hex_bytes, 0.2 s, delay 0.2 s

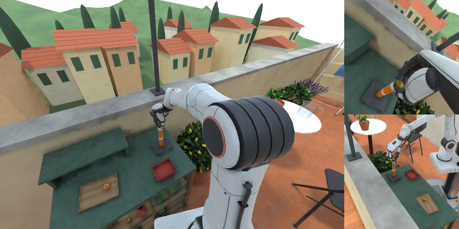R -77 565 609, 1 100 0, -53 1 85, 18, tips 22 46 176, 33 87 178, 8 85 178, -15 61 80, -31 59 72. Base. Camera 1566, 0 62 78, 100 0 0

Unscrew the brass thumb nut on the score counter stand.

7FA8037FE7DF7FC5BBF9C800800800800800800800800800800800800800800800800800800
